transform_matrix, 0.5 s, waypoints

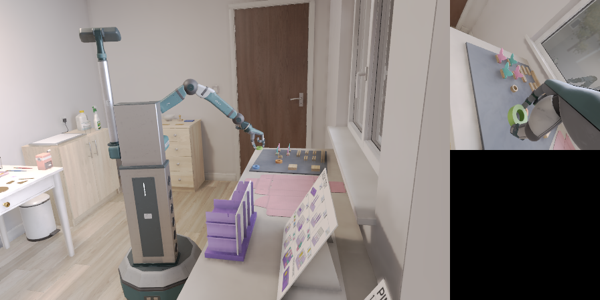R 169 -690 114, -10 -14 -98, 30 -95 11, 24, tips 15 19 124, 16 72 125, 7 44 63. Base. Camera -1813 -573 669, 96 5 -28, 4 -100 -5
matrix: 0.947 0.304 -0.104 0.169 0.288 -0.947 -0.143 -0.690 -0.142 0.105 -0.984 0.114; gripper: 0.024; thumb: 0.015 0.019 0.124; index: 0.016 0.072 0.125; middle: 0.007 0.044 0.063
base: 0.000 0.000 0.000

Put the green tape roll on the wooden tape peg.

matrix: 0.950 0.295 -0.104 0.148 0.281 -0.951 -0.130 -0.597 -0.138 0.094 -0.986 0.231; gripper: 0.009; thumb: 0.016 0.033 0.122; index: 0.017 0.058 0.122
